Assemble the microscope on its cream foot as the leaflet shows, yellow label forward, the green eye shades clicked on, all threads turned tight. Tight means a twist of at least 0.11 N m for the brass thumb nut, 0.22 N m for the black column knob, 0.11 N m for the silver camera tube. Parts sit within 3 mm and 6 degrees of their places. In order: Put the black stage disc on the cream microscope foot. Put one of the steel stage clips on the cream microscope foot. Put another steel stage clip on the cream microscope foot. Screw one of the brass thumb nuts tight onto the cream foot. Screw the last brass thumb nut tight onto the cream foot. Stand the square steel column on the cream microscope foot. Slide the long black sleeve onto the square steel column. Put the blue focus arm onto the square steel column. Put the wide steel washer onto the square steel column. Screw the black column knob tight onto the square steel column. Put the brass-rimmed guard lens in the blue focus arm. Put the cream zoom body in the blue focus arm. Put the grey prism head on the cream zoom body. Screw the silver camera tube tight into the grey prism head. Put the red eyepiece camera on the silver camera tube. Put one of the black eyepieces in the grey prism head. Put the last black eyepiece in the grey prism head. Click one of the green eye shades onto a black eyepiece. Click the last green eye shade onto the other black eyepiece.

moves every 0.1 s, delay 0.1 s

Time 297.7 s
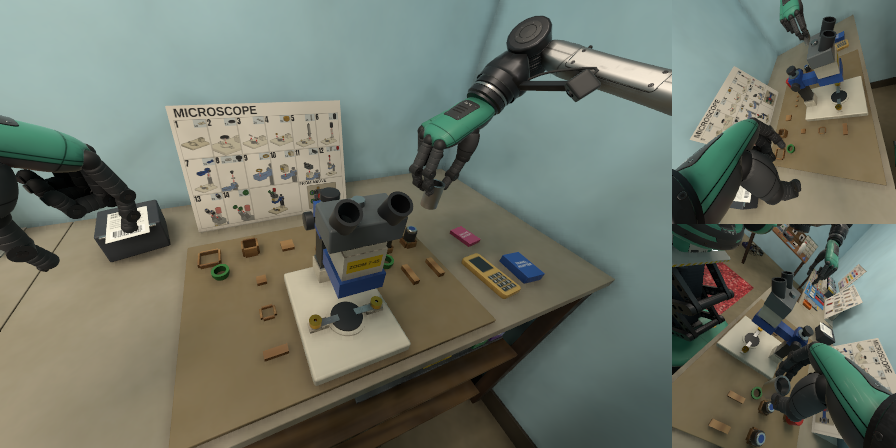C538 R545551346499600502406500465022t515527624i524564625m506564625r490541558l479541552e604518284 L442547298498600500442499418035t515487624i515420626m506456574r490460566l479461559e377526217 E486526

R464460466500494500500r500501499l500501499e490483501
R461466464500493501500e489484501
R459472462500493501500e488485502
R458477461500494500500m499490496r500502499e487486503
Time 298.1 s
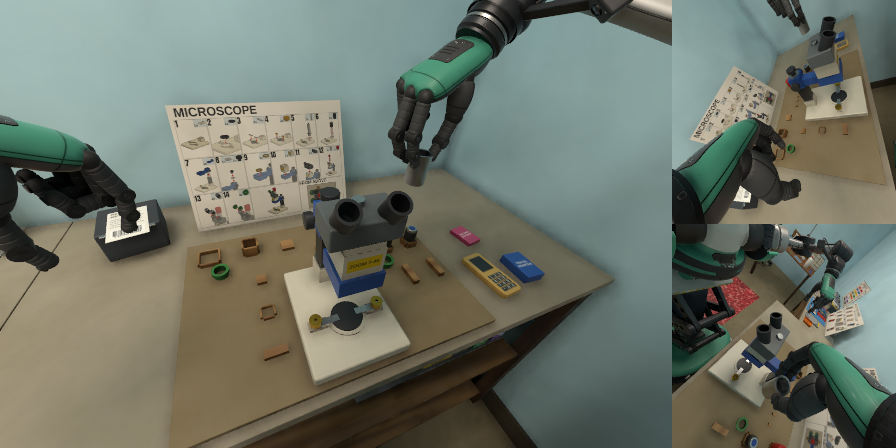C538 R532535334500600503409501458022t515527624i524564625m506564625r490542557l478542551e601510284 L442547298498600500442499418035t515487624i515420626m506456574r490460566l479461559e377526217 E486526

R460486463500495500500e488488503
R465496468500495501500e490492503
R476505479
R488510489
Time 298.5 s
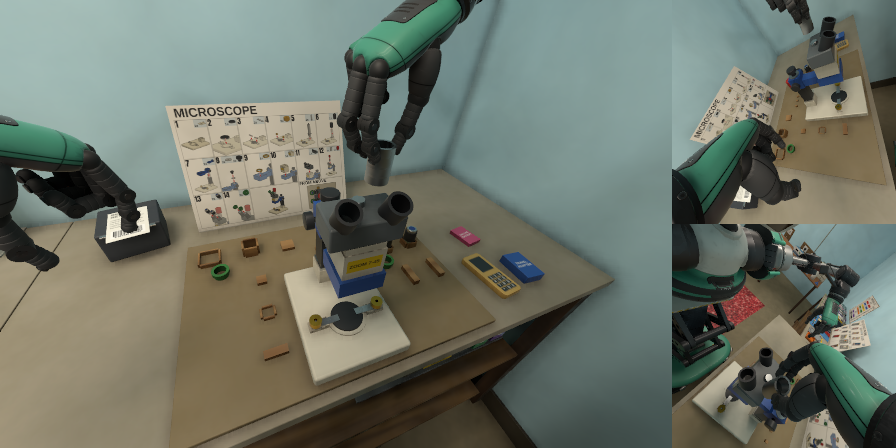C538 R515528319500600503414501450022t515527624i524564625m506564625r490543556l478542551e596505284 L442547298498600500442499418035t515487624i515420626m506456574r490460566l479461559e377526217 E486526

R496508496
R500503498500500500500
hold
hold
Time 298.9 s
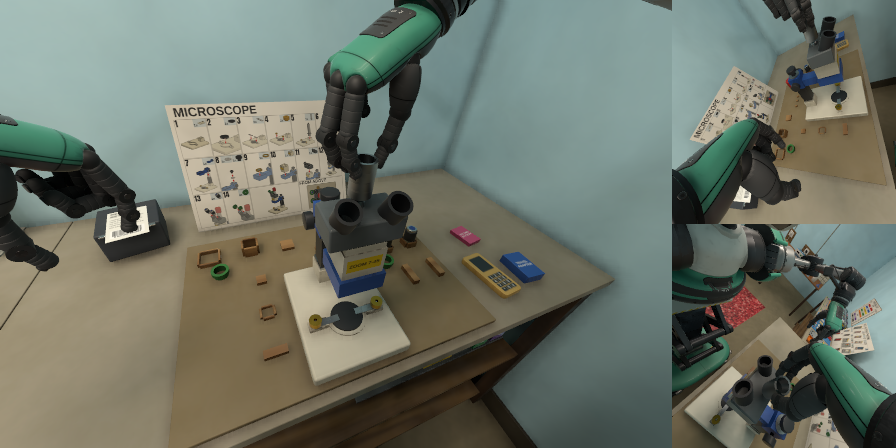C538 R510531314499600503414501448022t515527624i524564625m506564625r490543556l478542551e596506285 L442547298498600500442499418035t515487624i515420626m506456574r490460566l479461559e377525216 E486526

hold
hold
hold
R500500499500499500500
R499502499499499499500
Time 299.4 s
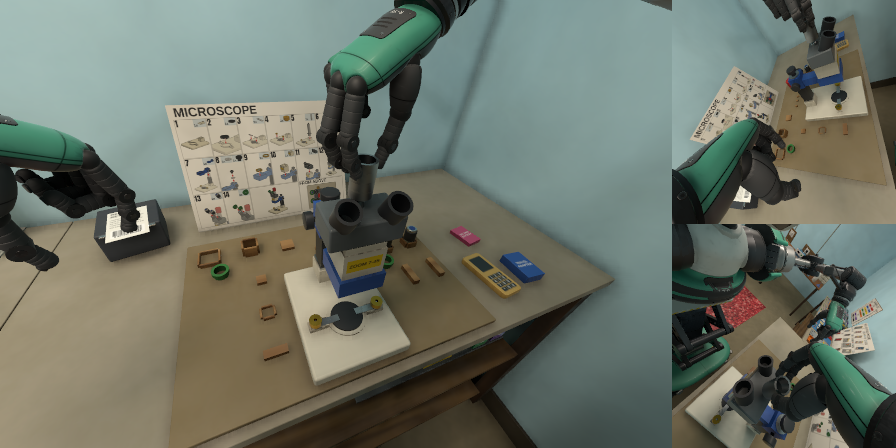C538 R510531314499600503415501448022t515527624i524564625m506564625r490543556l478542551e596506285 L442547298498600500442499418035t515487624i515420626m506456574r490460566l479461559e377525217 E486526

R498504499499499498500
R499505499
R500504499
R501504499
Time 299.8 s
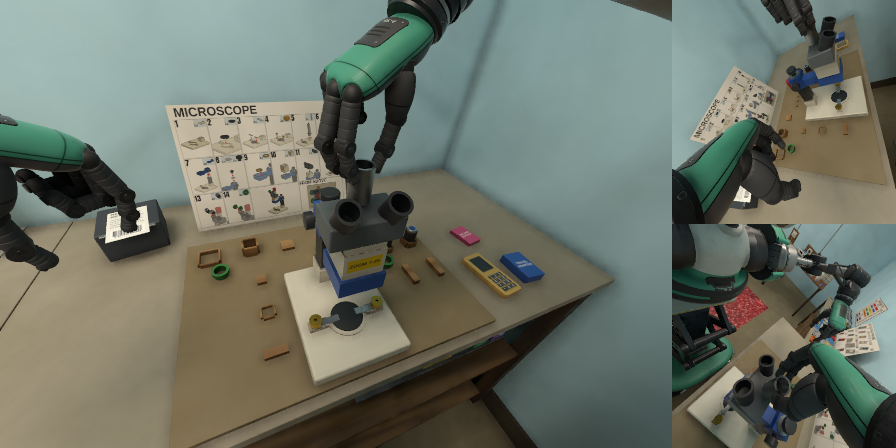C538 R510532314501600502415502447022t515527624i524564625m506564625r490543556l478542551e595506286 L442547298498600500442499418035t515487624i515420626m506456574r490460566l479461559e377525216 E486526

R501503499
R500501499
hold
hold
R501500499500501501500t500517495i498491497
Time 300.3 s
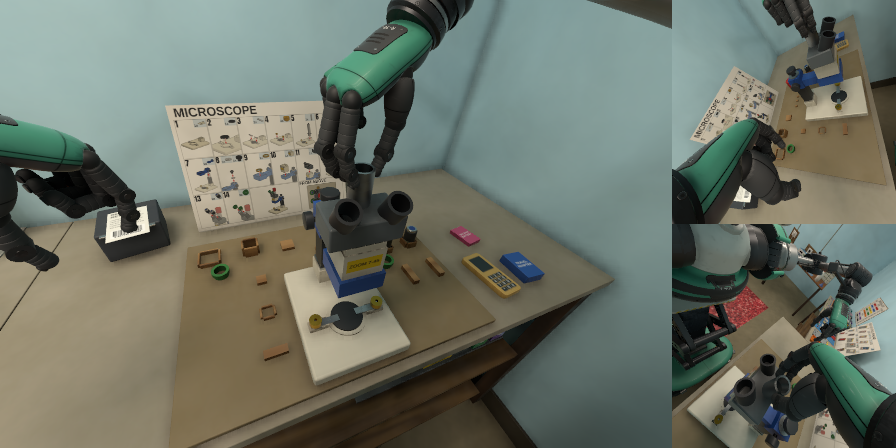C538 R510533315501600502415502447022t515527624i524564625m506564625r490543556l478542551e595506286 L442547298498600500442499418035t515487624i515420626m506456574r490460566l479461559e377526217 E486526

R503499500501503502500
R503499500501511502500
R502500500501521501500t501516496i499492497m500491496e514499488
R502500499500534501500
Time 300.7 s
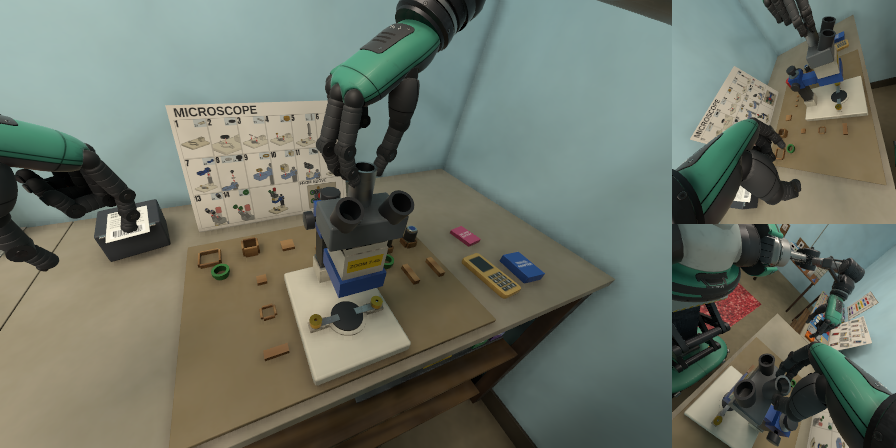C538 R510533315499600502410500457022t514527624i524564625m506564625r490543556l478542551e598507284 L442547298498600500442499418035t515487624i515420626m506456574r490460566l479461559e377526217 E486526

R502500499500546502500e524506480
R502500499500552502500e522510483
R501500499500553502500e515508488
R500500498500552502500e507504494
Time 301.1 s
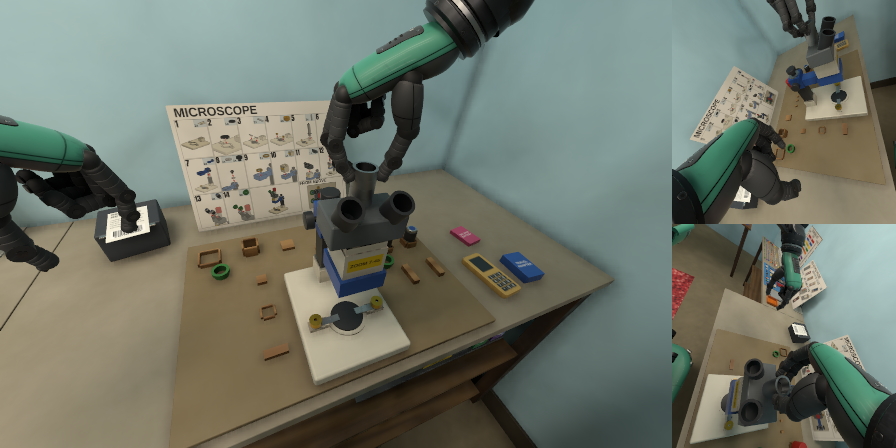C538 R510533315499600502401499512022t514527624i524564625m506564625r490543556l478542551e607509277 L442547298498600500442499418035t515487624i515420626m506456574r490460566l479461559e377526217 E486526

R500501498499552501500e499498500
R500501498499553501500e489489505
R500500498500553501500e481483509
R500500498500553501500
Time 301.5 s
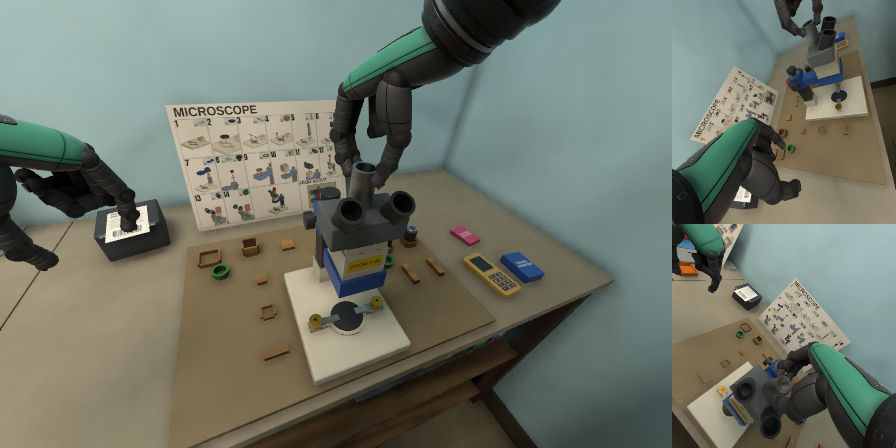C538 R510533314499600501444498583022t513528624i524564625m506564625r490543556l478542551e607508276 L442546298498600500442499418035t515487624i515420626m506456574r490460566l479461559e377525217 E486526

R500500498500553501500
R499500498500552500500t503515496i498492498e459464506
R499501498500552500500
R500501498500553501500e453471505
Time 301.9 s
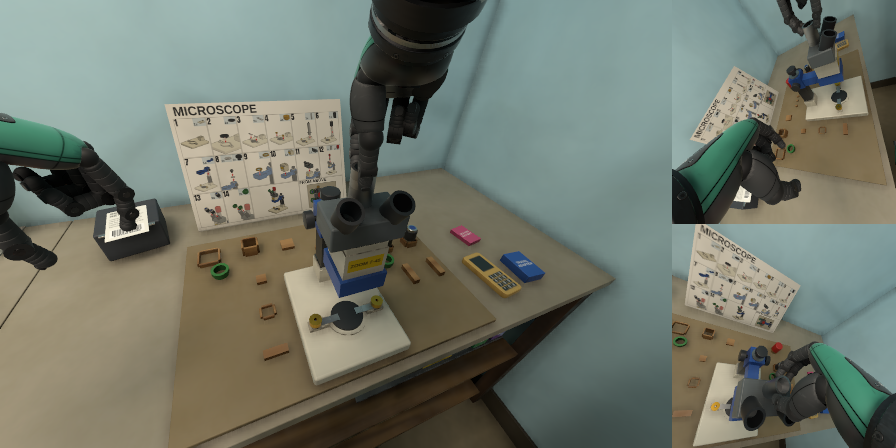C538 R510533314498600502507499600022t514527624i524564625m506564625r490543556l478542551e594496279 L442546298498600500442499418035t515487624i515420626m506456574r490460566l479461559e377525216 E486526

R500501498500551501500t502512497i499494498m500493497e454474500
R499500498499542500500t500504499i500498499m500497499
R499500498499528500500t500499500i500501500m500501500
R500500499500505500500t500498500i500501500m500501500
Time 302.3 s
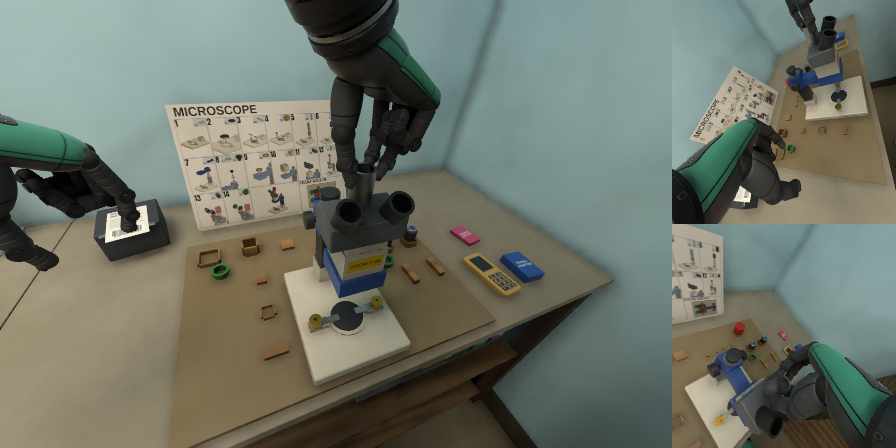C538 R510534314499600502574500567023t514527624i524565625m506565625r490543556l478542551e577486279 L442546298498600500442499418035t515487624i515420626m506456574r490460566l479461559e377525217 E486526

R501500499500483500500t500498500i500501500m500501500e513503498
R501500498500463499500t500497500i500502500m500502500
R501499498501451499500i500503500m500503500
R501500499501446499500
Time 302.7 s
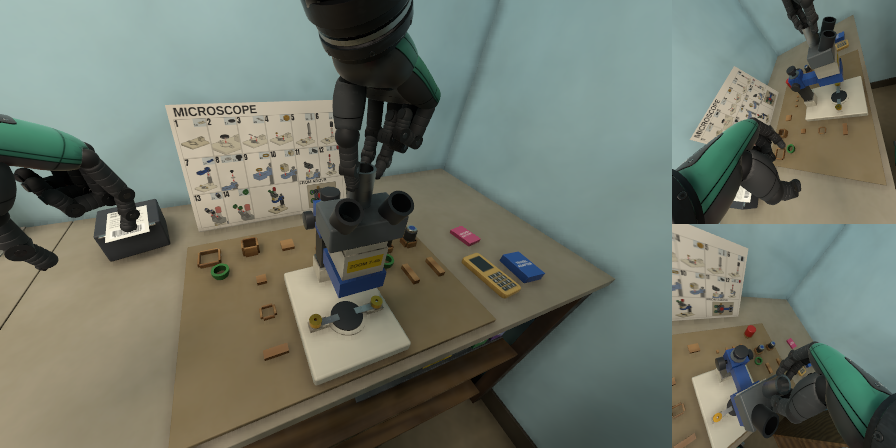C538 R510534314499600501549499587029t514524624i524568625m506568626r490543556l478542551e580487279 L442546298498600501442499418035t515487624i515420626m506456574r490460566l479461559e377525217 E486526

R501500499501445499500m500501500e546539503
R501500500501445499500m500501500r500498504l500498504
R502499500500446499500t501500500l500499503
R502499500500446500500r500498506l501498505
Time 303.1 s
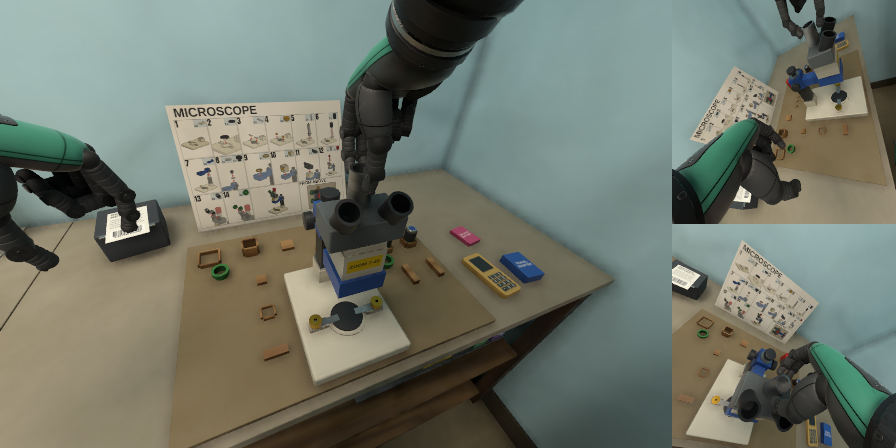C538 R510534314500600502472498596031t514523624i524570625m506570626r490542558l478541553e599502279 L442547298498600500442499418035t515487624i515420626m506456574r490460566l479461559e377526216 E486526

R501499500501445500500i500501500l500500503e521529496
R501499500501445500500r500500504l500500503
R500499500500445500500r500500502l500500502
R500500500500445499500r500500502
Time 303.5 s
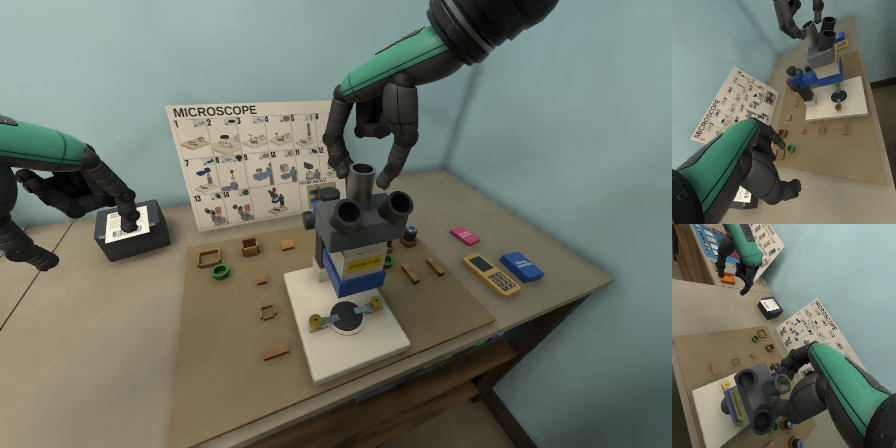C538 R510533314500600503417498556032t515523624i524570625m506570626r490541563l478540557e608514278 L442547298498600500442499418035t515487624i515420626m506456574r490460566l479461559e377526217 E486526

R499500500500445499500r500500502l501500501e483506520
R499500500500445499500l501500501
R499500499499445499500r500499501
R499500499499445499500l500499501e461499528
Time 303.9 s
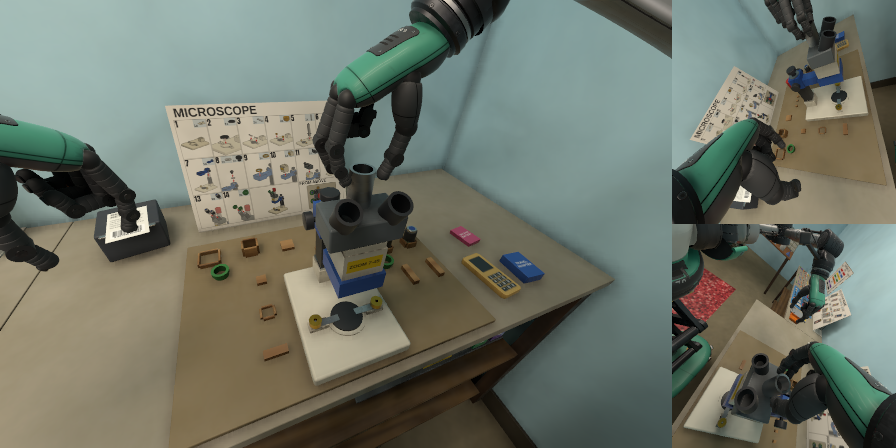C538 R510533315499600504405500470032t515523624i524571625m506570626r490541565l479540559e602517286 L442547298497600501442499418035t515487624i515420626m506456574r490460566l479461559e377526217 E486526

R499500499500447499500t500502500i500498500m500497500
R499500499500456498500t500504500i500496500m500495500
R499500498499468498500t500504500i500496500m500495500
R500500498500483499500t500504500i500496500
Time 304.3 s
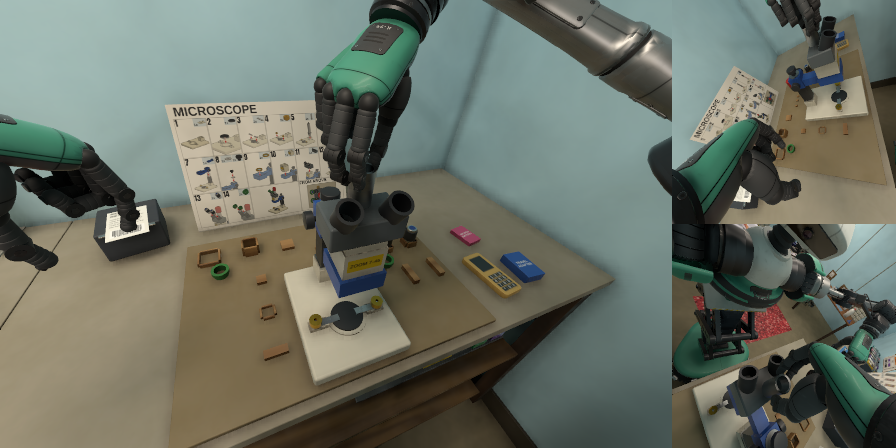C538 R510533315498600503446502416026t515526624i524568625m506567626r490540566l479539559e587517296 L442546298498600500442499418035t515487624i515420626m506456574r490460566l479461559e377525216 E486526

R501499499500497500500t500499500i499500500m500499499
R501499499500511500500t500506498i499497499m500497498r500500499l500500499e507497496
R501500499500522500500t501513496i499494498m500494497r500500497l501500497
R501500498500536500500t502516496i499492498m500492498
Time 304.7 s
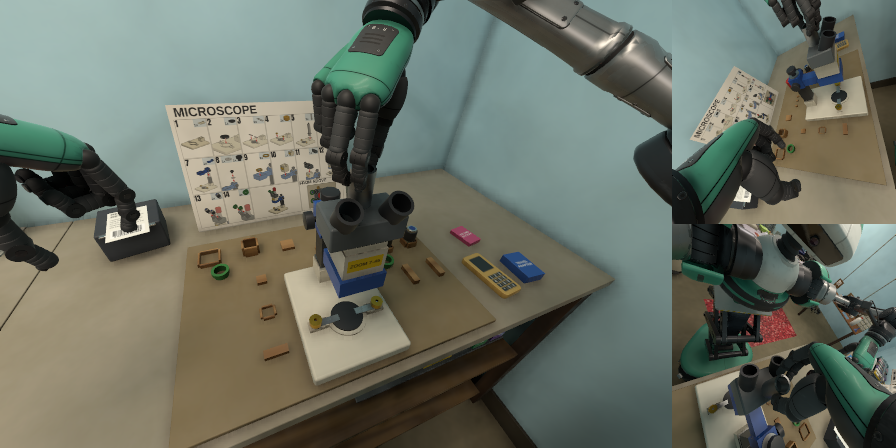C538 R510533315498600503448501414025t515527624i523567625m506566625r490540566l478539559e585517297 L442546298498600500442499418035t515487624i515420626m506456574r490460566l479461559e377525217 E486526

R501499498499547501500r500500497l501501497e536501479
R502499499500553502500r500500497
R502499499500554502500m500493497r500500497l500500498
R502499498500554502500r500500497l500500498e530497473
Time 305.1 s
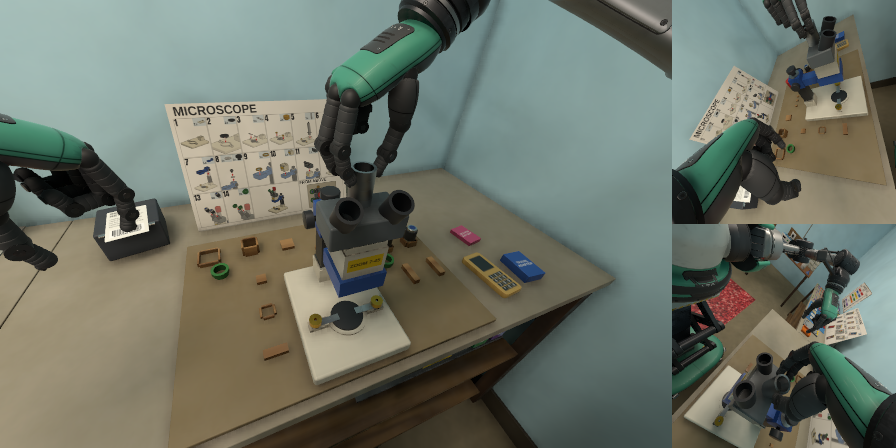C538 R510533315500600503405501469022t515528624i523566625m506565625r490540561l479540555e598517289 L442546298498600500442499418035t515487624i515420626m506456574r490460566l479461559e377525216 E486526

R501499498500554502500r500500497l500500498
R501499497500555502500
R500499497500555502500r500501498l500501498
R500499498500554502500e497480492
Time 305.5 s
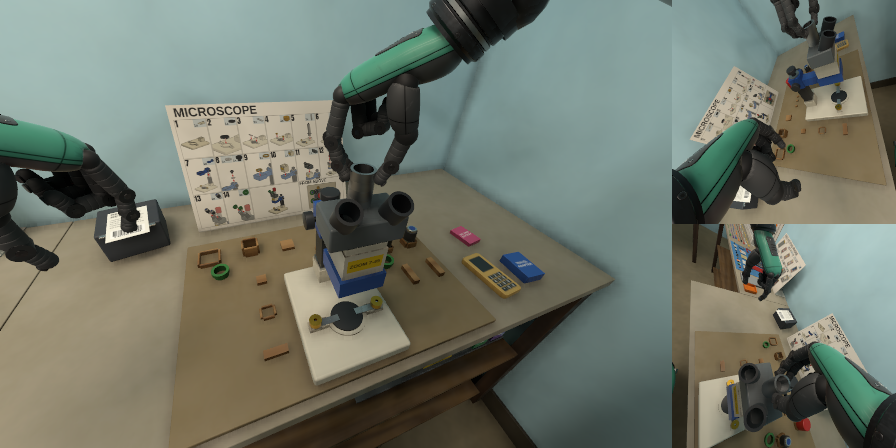C538 R510534315500600502407499537022t515528624i523566625m506565625r490540558l479540553e608515280 L442547298498600500442499418035t515487624i515420626m506456574r490460566l479461559e377526217 E486526

R499500498500554502500
R499499497500554501500r499501499l500501499
R499500497500554501500e468465506
R499500498500555501500
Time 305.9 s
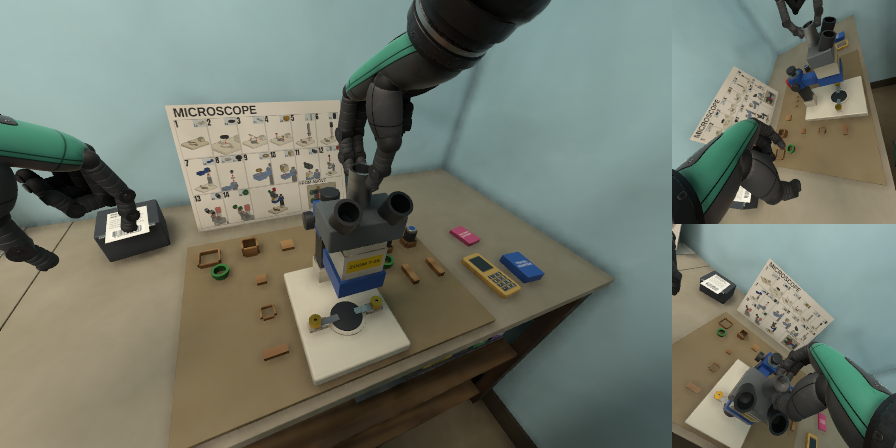C538 R510534314498600501469498595022t515528624i523567625m506565625r490541557l478541551e604506278 L442547298497600500442499418035t515487624i515420626m506456574r490460566l479461559e377525217 E486526

R499499498500555501500r500502499
R499500499500555500500e451468506
R499500499499553500500t502511497i500494498m500494498r500501500
R499500499500543500500t501504499i500498499m500498499r500499500
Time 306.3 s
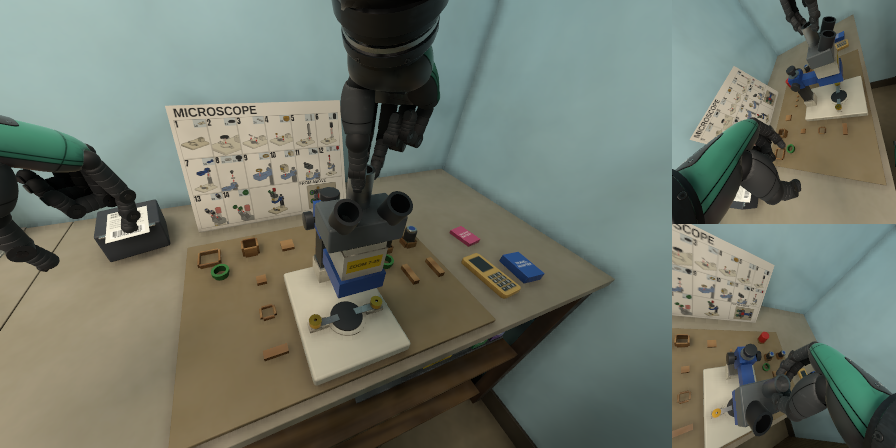C538 R510534314498600502545499589022t514528624i523566625m506565625r490543556l478542551e587492281 L442547298497600500442499418035t515487624i515420626m506456574r490460566l479461559e377525217 E486526

R499500499500532500500t500499500i500501500m500501500
R500500499500518500500t500499500i499502500m500501500r500499500e482494501
Rt501499500i500502500m500502500
Rt501498500i500503500m500502500
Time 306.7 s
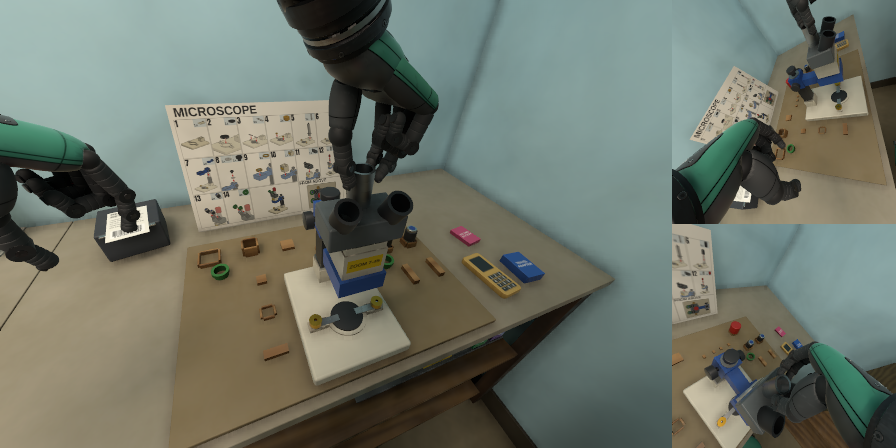C538 R510534314498600502576500565026t514526624i523568625m506567625r490541556l478542551e575487282 L442547298498600500442499418035t515487624i515420626m506456574r490460566l479461559e377525216 E486526

Ri500501500
R500499499500498499500
R500499499500489499500m500502500r500498503l500499504
R501500499500478500500t500499500r500499506l500499503
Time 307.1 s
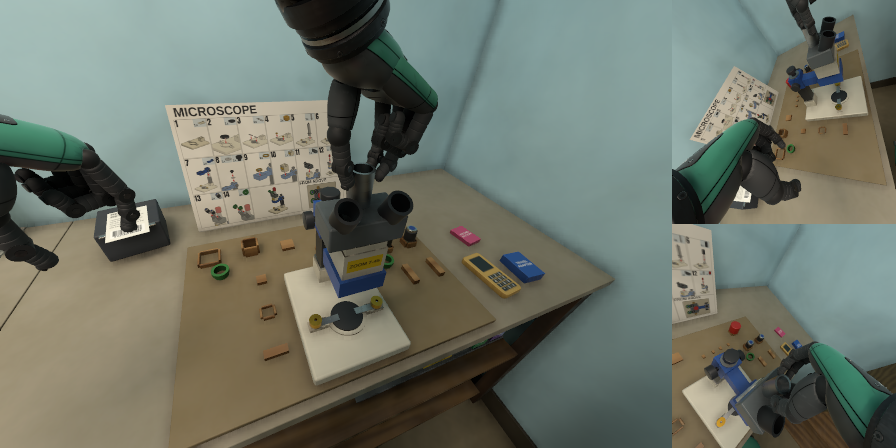C538 R510534314499600502574499568029t515525624i523570625m506568625r490541556l478541551e575487281 L442546298498600500442499418035t515487624i515420626m506456574r490460566l479461559e377525217 E486526

R501500498500464500500i500501500l501498505
R501499498501452499500r500500503l500500503e540519496
R502499499501447499500r500500502l500500503
R502499499501446499500r500500502l500500502
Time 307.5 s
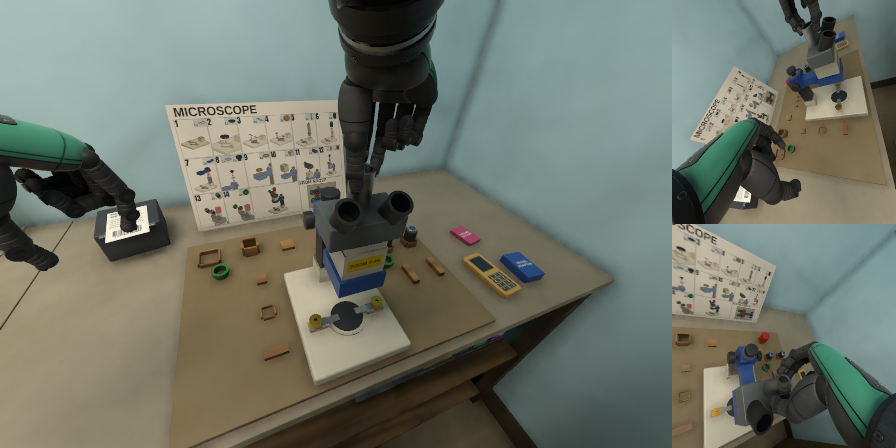C538 R510534314499600502535499594031t515524624i523570625m506570625r490540562l478540556e587492281 L442546298498600500442499418035t515487624i515420626m506456574r490460566l479461559e377526216 E486526

R501500500501446499500r500500502e540535494
R501500500501447499500r500500502l500500501
R501499499500447499500r500500502
R501499500500446500500l501500501e518527498
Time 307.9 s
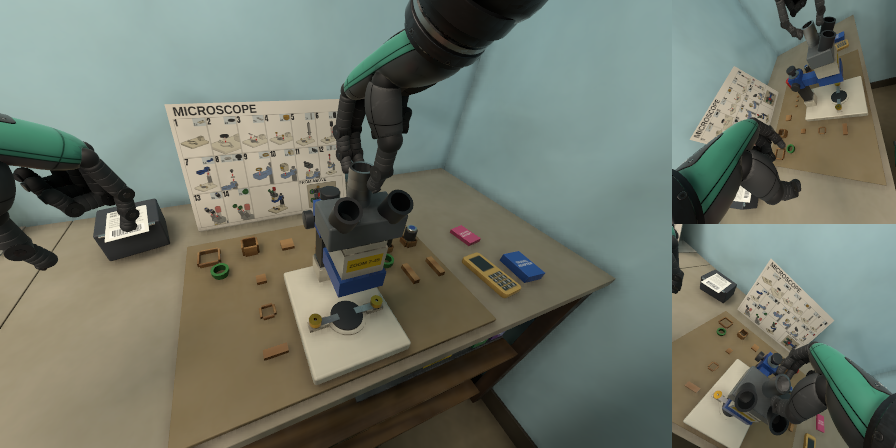C538 R510534314500600503450498587031t515524624i523570625m506570625r490540565l478540558e603506278 L442546298498600500442499418035t515487624i515420626m506456574r490460566l479461559e377525217 E486526

R501499500500446500500
R501499500500446500500
R500500500500446499500l500499501
R499500500500446499500e482506521
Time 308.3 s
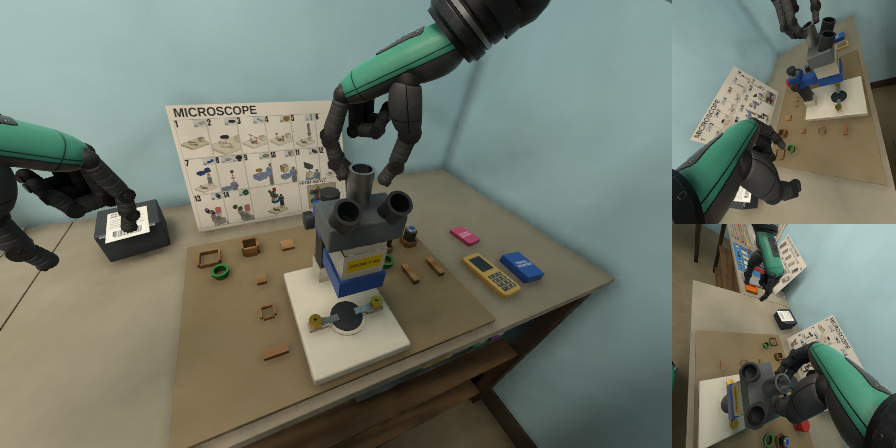C538 R510533315500600503403499526031t515524624i523571625m506570625r490540566l479540559e608515279 L442546298498600501442499418035t515487624i515420626m506456574r490460566l479461559e377526217 E486526

R499501500500446499500
R499500499499446499500
R498501498499446498500e461500528
R498500498500448498500t500501500i500499500m500498500
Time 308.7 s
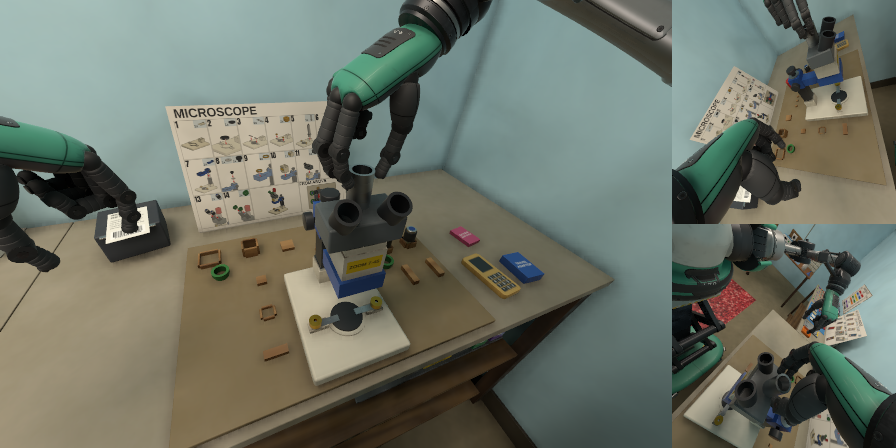C538 R510534315499600503413501450032t515524624i523571625m506570625r490540566l479539560e598518289 L442547298497600500442499418035t515487624i515420626m506456574r490460566l479461559e377526217 E486526

R499500499500457499500t500504500i500497500m500495500
R499500499499469499500e472499513
R500500498499484499500i500497500m500495500
R501499498500497499500t500498500i500497500m500501500
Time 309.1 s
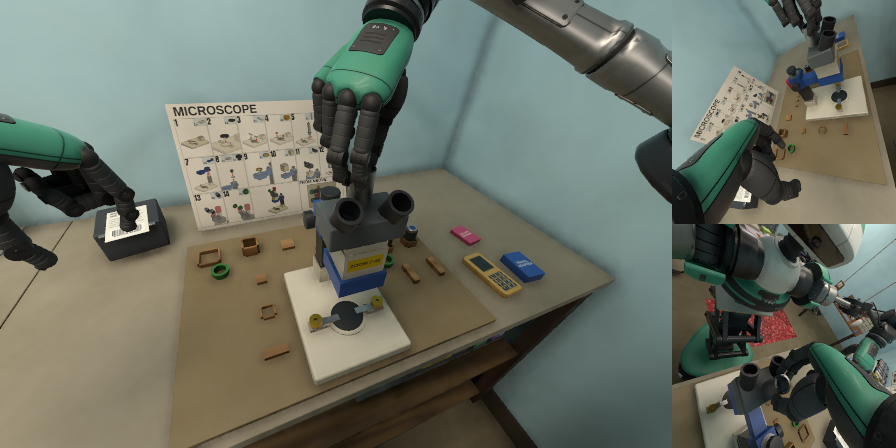C538 R510533315498600503452501412026t515526624i524568625m506566625r490540566l479539560e585517297 L442546298498600500442499418035t515487624i515420626m506456574r490460566l479461559e377525216 E486526

R501499499500510499500i500496500m500501500
R501500499500521500500t501500500i500501500m500499499
R501500499500536501500t501507499i500498500m500495499r500500499l500500499e529500485
R502500499500548501500t501513498i499496499m500493498r500500497l501500497
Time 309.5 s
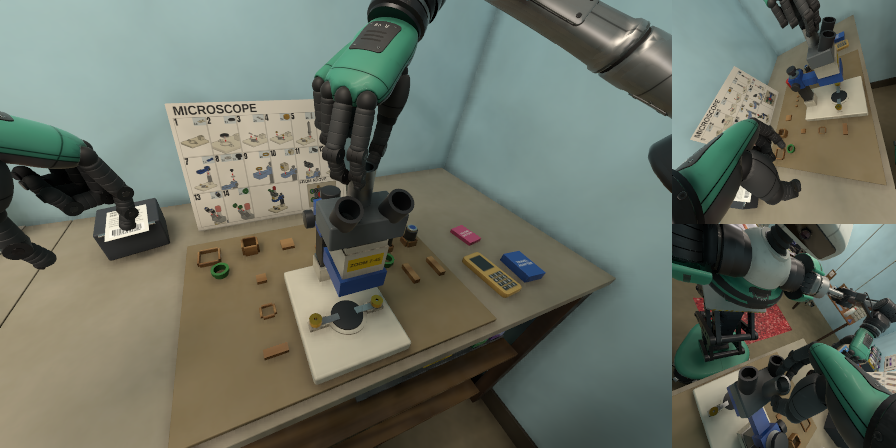C538 R510533315499600503436501423026t515525624i524567625m506566625r490540566l479539560e587517296 L442546298498600501442499418035t515487624i515420626m506456574r490460566l479461559e377525217 E486526

R502499498500553502500t502517496i499492498m500491497
R502499498500554502500t502515496r500500497l501501497e535500473
R501499498500554502500t502516496i499491498m499490497r500500497l501500497
R501499498500554502500r500500497l500500498
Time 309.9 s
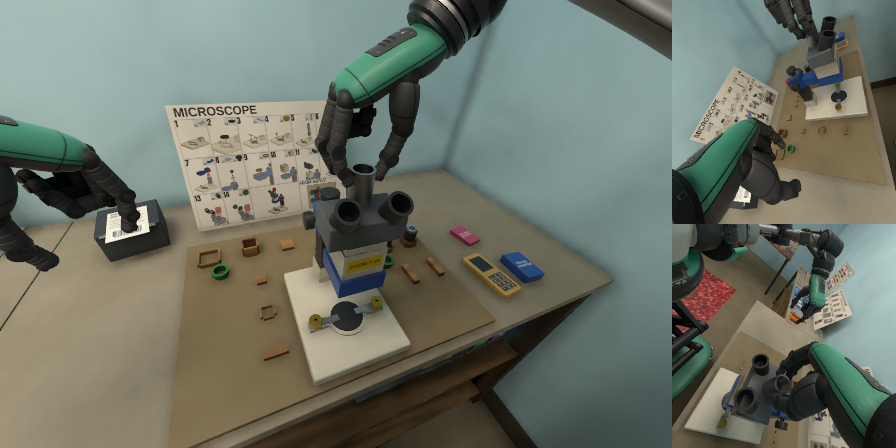C538 R510534315500600503401500489022t514528624i524566625m507565625r490540562l479539556e602517286 L442547298498600500442499418035t515487624i515420626m506456574r490460566l479461559e377525217 E486526

R501499498500554502500i499492498r500500497l500500498e514491481
R501499498500554502500m500490496r500500497l500500498
R500499497500554502500
R499500497500554501500r500501498l500501498e488475499
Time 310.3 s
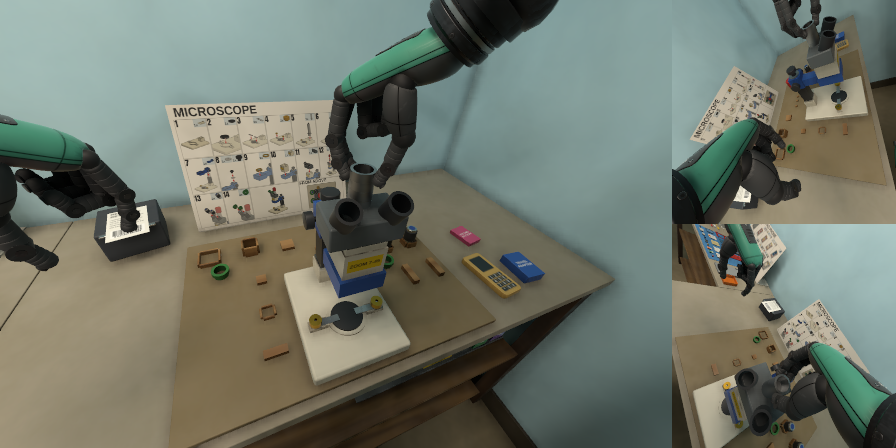C538 R510534315499600502416498554022t514528624i524566625m506564625r491540559l479539554e608514278 L442546298498600500442499418035t515487624i515420626m506456574r490460566l479461559e377525217 E486526

R499500498500554501500
R499500498500554501500e469464505
R499500498500555501500t503516495r499501499l500501499
R499499498500555500500e454464506
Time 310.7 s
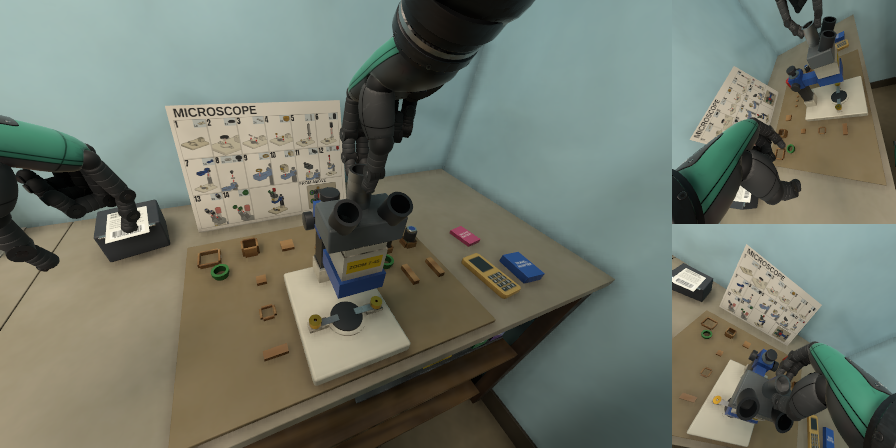C538 R510534314498600502488498599022t514528624i524566625m506564625r491540557l479540552e600502279 L442547298497600500442499418035t515487624i515420626m506456574r490460566l479461559e377526217 E486526

R499500498500555500500
R499500498500553500500t502512497i499494498m500493497r500501500e452474505
R499499499500543500500t501504499i500498499m500498499
R499500499500530500500t500499500i500501500m500501500r500499500
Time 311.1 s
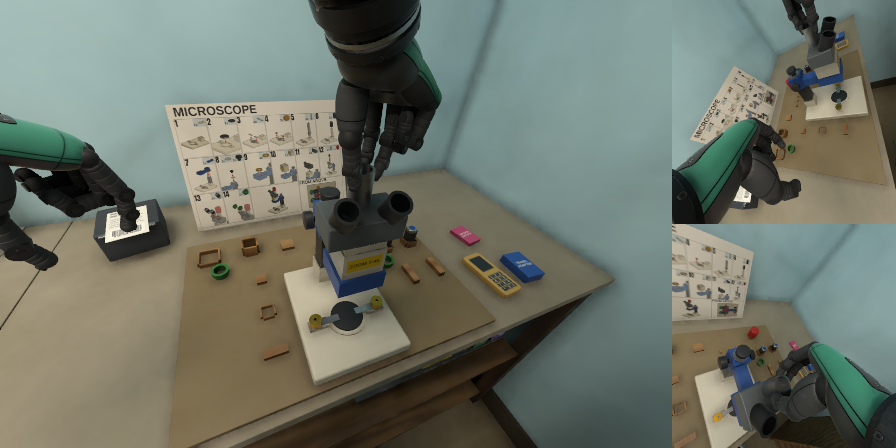C538 R510534314498600502560499580022t515528624i524566625m506564625r490542556l478541551e582490281 L442546298498600500442499418035t515487624i515420626m506456574r490460566l479461559e377526217 E486526

R500500499500507500500t500499500i500501500m500501500r500499500
R500500499500484499500t500498500i500502500m500501500
R501499499500464499500t500498500i500502500m500502500e528511497
R501499498500452499500t500497500i500503500m500503500
